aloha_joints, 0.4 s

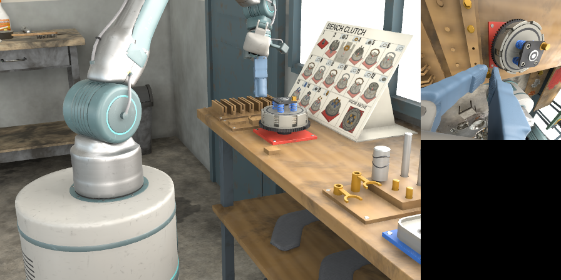R joints -22 31 89 -12 77 -125, 535 143 93, -18 -30 -94, -46 -82 35, 9. Torso joints 84. Base. Camera -291 -1059 437, 46 83 -31, 87 -49 -3
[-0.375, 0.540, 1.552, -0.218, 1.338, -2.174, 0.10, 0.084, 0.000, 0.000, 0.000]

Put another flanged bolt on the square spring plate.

[-0.360, 0.476, 1.585, -0.312, 1.301, -2.454, 0.00, 0.084, 0.000, 0.000, 0.000]
